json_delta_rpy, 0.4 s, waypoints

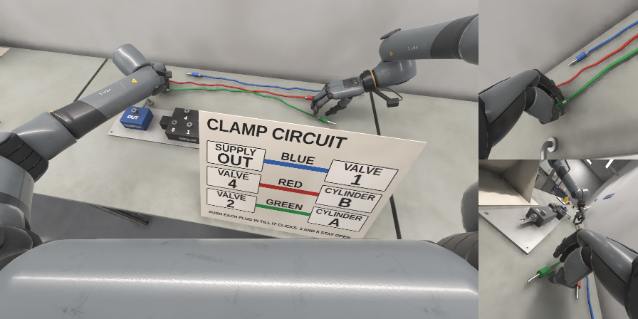R 582 -288 39, 2 27 -96, 3 96 27, 31, tips 17 22 123, 26 70 125, 6 69 124, -13 40 67. L 708 287 24, 3 4 -100, -100 -3 -3, 9, tips 17 -36 122, 25 -62 124, 6 -62 124, -14 -43 57. Base. Head 0 62. Camera 116 -1 558, 47 0 -88, 0 -100 0

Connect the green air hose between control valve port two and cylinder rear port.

{"right": {"position": {"x": -0.7, "y": -0.2, "z": 29.2}, "rotation": {"roll": 0.0, "pitch": 0.1, "yaw": 0.0}, "grip": 0.31, "thumb": {"thumb_x": 0.0, "thumb_y": 1.9, "thumb_z": 0.0}, "index": {"index_x": 0.2, "index_y": 0.4, "index_z": -0.5}, "middle": {"middle_x": 0.0, "middle_y": -0.1, "middle_z": -0.1}, "ring": {"ring_x": -0.2, "ring_y": 0.0, "ring_z": 0.1}}, "left": {"position": {"x": -0.6, "y": 0.4, "z": 0.5}, "rotation": {"roll": 0.0, "pitch": -0.1, "yaw": 0.0}, "grip": 0.00, "thumb": {"thumb_x": 2.6, "thumb_y": -22.4, "thumb_z": -9.2}, "index": {"index_x": -0.9, "index_y": 13.4, "index_z": -4.9}, "middle": {"middle_x": 0.0, "middle_y": 11.7, "middle_z": -5.1}, "ring": {"ring_x": 0.1, "ring_y": -0.1, "ring_z": 0.0}}}
